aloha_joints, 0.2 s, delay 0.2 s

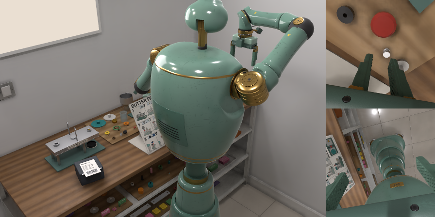R joints 124 8 -96 96 -91 104 -128, 347 26 539, 0 0 -100, 0 -100 0, 110. L joints 3 40 29 52 75 -98 103, 264 626 72, 8 -17 -98, 87 49 -1, 26. Torso joints 525. Base. Camera -935 -833 1113, 58 66 -48, 74 -67 -3
[0.047, 0.707, 0.500, 0.912, 1.312, -1.715, 1.797, 0.24, 2.160, 0.148, -1.683, 1.671, -1.583, 1.814, -2.239, 1.00, 0.525, 0.000, 0.000, 0.000]

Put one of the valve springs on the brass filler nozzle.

[0.146, 0.706, 0.449, 0.782, 1.249, -1.628, 1.734, 0.24, 2.160, 0.147, -1.684, 1.670, -1.582, 1.814, -2.240, 1.00, 0.525, 0.000, 0.000, 0.000]
